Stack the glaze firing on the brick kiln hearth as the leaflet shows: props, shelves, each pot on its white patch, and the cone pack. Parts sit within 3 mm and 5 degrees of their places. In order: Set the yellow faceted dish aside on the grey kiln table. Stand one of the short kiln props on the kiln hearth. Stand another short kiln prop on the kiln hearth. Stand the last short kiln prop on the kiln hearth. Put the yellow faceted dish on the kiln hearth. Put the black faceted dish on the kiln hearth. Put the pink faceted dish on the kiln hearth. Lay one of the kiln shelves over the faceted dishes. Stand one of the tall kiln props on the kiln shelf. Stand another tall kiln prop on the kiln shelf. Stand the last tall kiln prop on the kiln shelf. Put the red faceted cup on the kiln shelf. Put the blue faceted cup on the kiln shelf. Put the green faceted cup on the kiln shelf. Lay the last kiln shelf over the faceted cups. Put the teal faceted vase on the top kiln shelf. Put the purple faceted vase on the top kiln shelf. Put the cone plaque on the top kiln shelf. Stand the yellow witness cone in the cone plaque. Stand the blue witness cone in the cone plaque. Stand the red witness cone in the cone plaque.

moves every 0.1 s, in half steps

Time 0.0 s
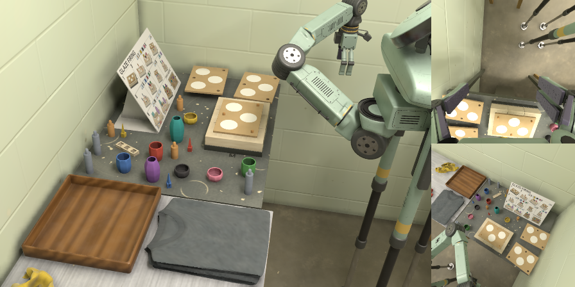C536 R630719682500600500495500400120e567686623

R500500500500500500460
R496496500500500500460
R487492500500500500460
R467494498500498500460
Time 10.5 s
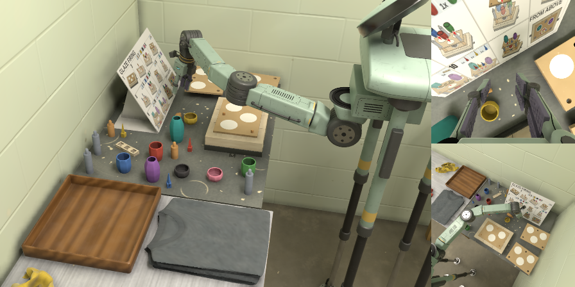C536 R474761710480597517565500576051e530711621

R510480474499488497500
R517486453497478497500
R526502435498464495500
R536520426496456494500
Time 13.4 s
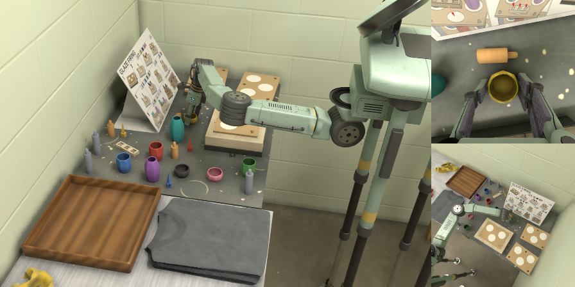C536 R485783687481598508535500594056e524715596

hold
hold
hold
R500498500500500500490
R500488500
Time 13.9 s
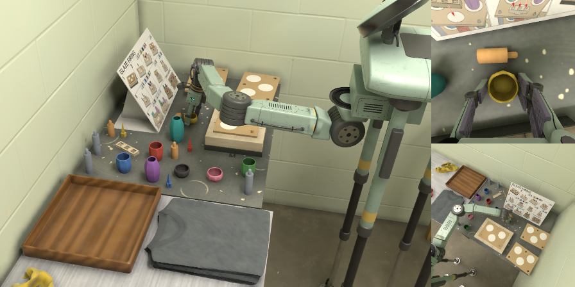C536 R485783687481598508535500594056e524715596

R500474500
R501456503
R502446511
R505448538
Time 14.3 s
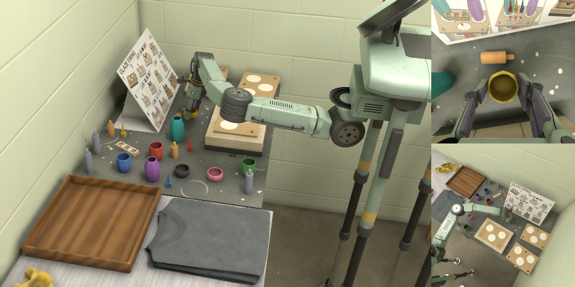C536 R486775688481598508535500594056e524711597

R507460567498498499500
R513478586498490499500
R513494586499480502500
R511514562501480503500
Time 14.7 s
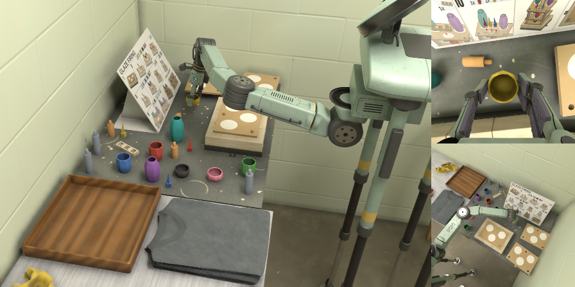C536 R488770704481598505528501596056e528710615

R508528537502484501500
R501532515502490501500
R500524504
R500512500
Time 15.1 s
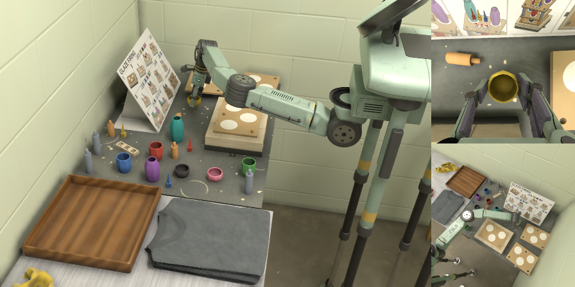C536 R489775709480598504521500598056e529713620

hold
R500502500
hold
hold
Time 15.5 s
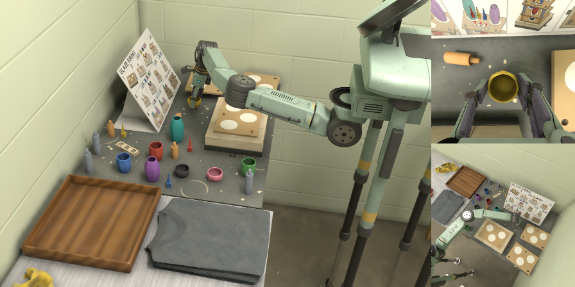C536 R489776709480598504521500598056e529713620

hold
R500506500
R500514500
R500524500
R497526501
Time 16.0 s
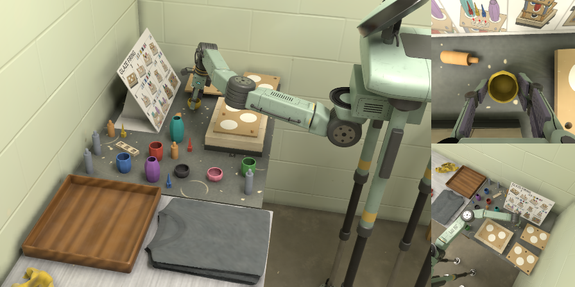C536 R489779709480598504521500598056e529714620

R499524502
R500520500
R501514498
R500508500
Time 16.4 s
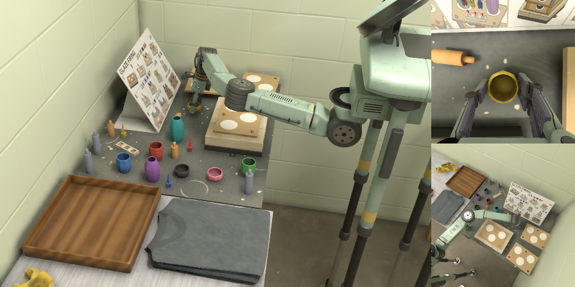C536 R488783709480598504521500598056e528717620

hold
hold
R500502500500500500517
hold
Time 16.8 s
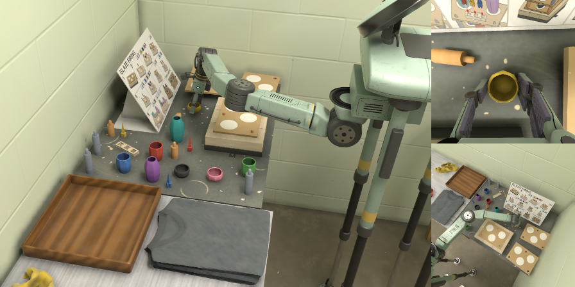C536 R489784709480598504521500598057e528717621

hold
hold
hold
hold
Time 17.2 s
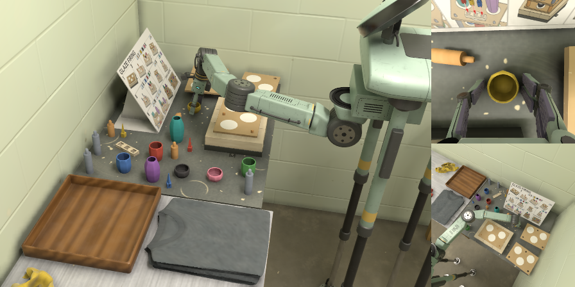C536 R489784709480598504521500598073e529717621

R500492500
R500478500
R499458497
R499438497500502500500
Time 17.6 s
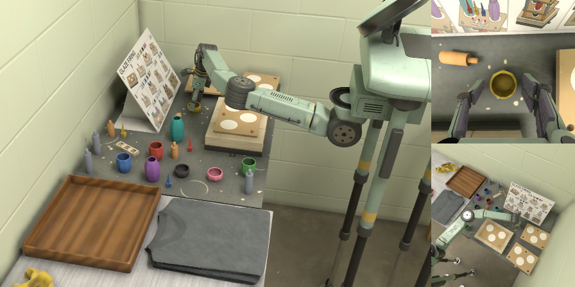C536 R488777709480598504521500598073e529715620

R496436494499512497500
R490448488498526493500
R483468481495542490500
R481478476493556489500
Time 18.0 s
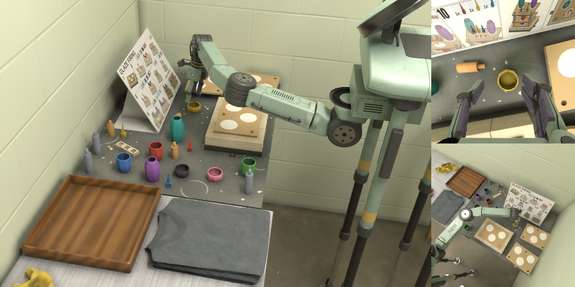C536 R486767706486599506543500590073e529710619

R481484476492562486500
R480486473492564488500
R480488473491566490500
R478492473488566491500
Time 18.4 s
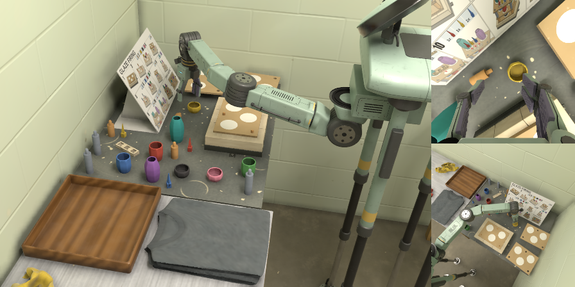C536 R482765701496600504576500565073e529711620

R478496473486564493500
R475500474486566493500
R474502473485566494500
R475506474485566499500
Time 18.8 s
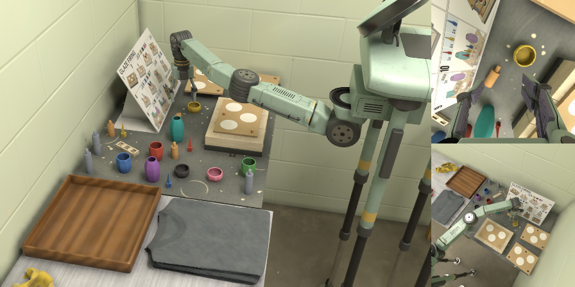C536 R476764694502600493599499516073e532712628

R475510476485564501500
R475512476487558501500
R479518482489550502500
R483530483490538503500
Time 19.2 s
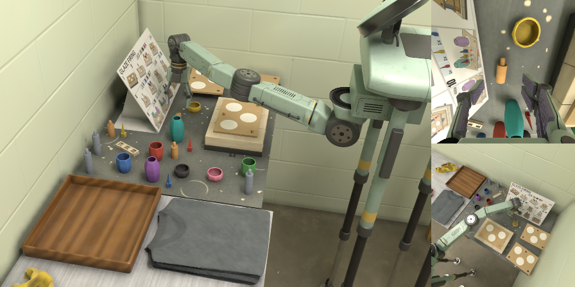C536 R472767690497599485598500479073e534713631

R488534491495522502500
R495528496497510501500
R500518500
R500510500
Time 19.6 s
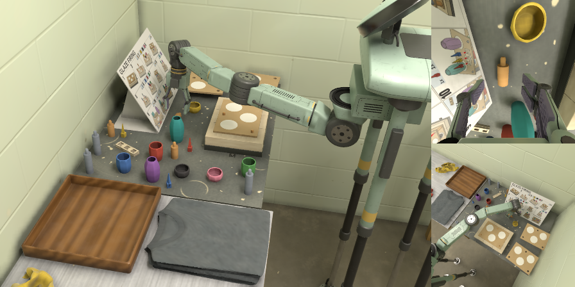C536 R471773689494598483595500469073e533716630

hold
hold
hold
R502500501500500500475
hold
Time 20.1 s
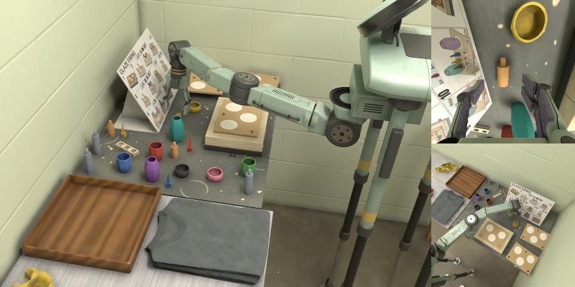C536 R471773689494598483595500469070e533716630

R500500500
hold
hold
hold
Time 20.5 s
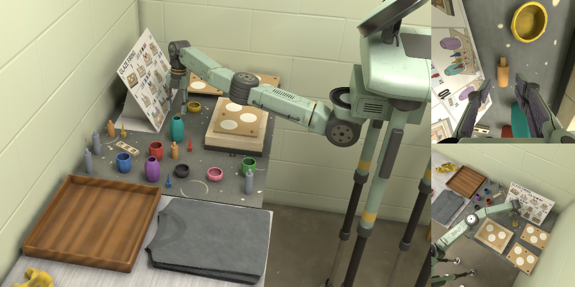C536 R471773689494598483595500469048e533716630

R500504500
R500512500
R499524502
R499534502
